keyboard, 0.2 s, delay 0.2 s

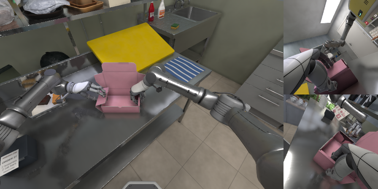R -20 602 468, 3 100 0, -99 3 -12, 4, tips 16 37 134, 26 58 135, 8 56 134, -11 47 60. L -242 554 462, 72 70 -3, -70 72 0, 51, tips 13 -18 134, 25 -84 136, 7 -85 136, -11 -44 72. Base. Head 0 49. Camera 1477, 0 75 66, 100 0 0

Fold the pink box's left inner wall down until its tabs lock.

R> x4 L> d9 f1 s1 j6 x1
